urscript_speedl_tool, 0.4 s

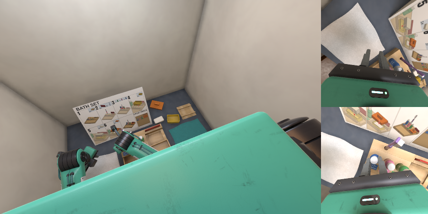R -224 769 235, -30 93 22, 61 0 79, 22. L -354 731 140, -7 98 19, 39 -15 91, 26. Base. Head -21 57. Camera 888, 0 84 54, 100 0 0

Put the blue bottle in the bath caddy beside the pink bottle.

speedl(in_tool([-0.009, 0.002, 0.024, 0.00, 0.00, 0.00]), a=5) # right
rq_move(254) # right
speedl(in_tool([0.000, 0.000, 0.000, 0.00, 0.00, 0.00]), a=5) # left
rq_move(195) # left
set_base([0.000, 0.000, 0.000])
set_head([0.00, 0.00])
